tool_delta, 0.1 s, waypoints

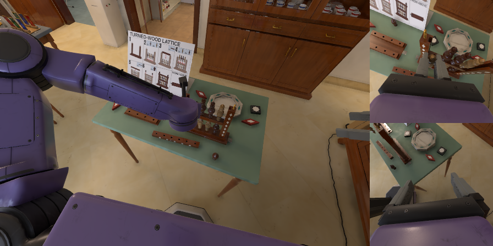R 532 410 274, -44 71 55, 79 0 62, 94. L 15 460 395, 10 68 72, 99 1 -14, 19. Base. Camera 696, 0 83 56, 100 0 0

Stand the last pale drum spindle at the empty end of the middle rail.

R501500500500502500500 L531519533498500500481 B500500500
